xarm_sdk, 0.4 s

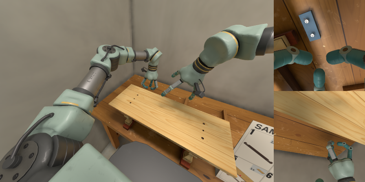R 502 67 290, 20 35 -92, -6 94 34, 142, tips 0 -82 147, 71 41 146, -71 41 147. L 607 251 144, -7 0 -100, 98 18 -7, 24, tips 0 20 133, 17 -10 132, -17 -10 132. Base. Head 32 40. Camera 99 46 575, 65 40 -65, 53 -85 0
right.set_servo_cartesian([501.7, 67.1, 290.0, 159.6, 11.8, 179.3])
right.set_gripper_position(850)
right.move_thumb(0.0, -81.7, 146.6)
right.move_index(70.9, 41.1, 146.4)
right.move_middle(-70.8, 41.3, 146.6)
left.set_servo_cartesian([607.2, 250.8, 144.0, -176.0, -0.9, 100.6])
left.set_gripper_position(141)
left.move_thumb(0.0, 19.9, 132.6)
left.move_index(17.0, -10.1, 132.3)
left.move_middle(-17.1, -9.9, 132.4)
base.move(0.0, 0.0, 0.0)
head.move(31.9, 40.2)

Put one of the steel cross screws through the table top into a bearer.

right.set_servo_cartesian([501.8, 67.0, 289.9, 159.7, 11.7, 179.3])
right.move_index(71.2, 41.4, 146.3)
right.move_middle(-71.0, 41.3, 146.9)
left.set_servo_cartesian([578.6, 253.8, 58.3, -176.0, -0.7, 100.6])
left.set_gripper_position(143)
left.move_thumb(0.0, 19.8, 132.7)
left.move_index(17.2, -10.3, 132.4)
left.move_middle(-17.4, -10.3, 132.6)
base.move(0.1, 0.2, 0.0)
